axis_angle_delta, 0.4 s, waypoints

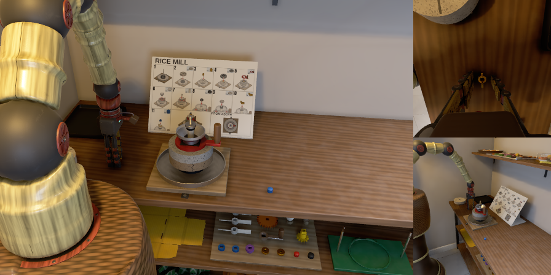R 659 -35 23, -1 0 -100, 98 -22 -1, 45. Base. Camera -502 -225 840, 84 -9 -54, -11 -99 1

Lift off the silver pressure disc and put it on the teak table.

position: -0.4 -1.8 14.6; rotation: -0.19 -0.98 -0.10 0.2; gripper: 4.8
base: 0.0 0.0 0.0
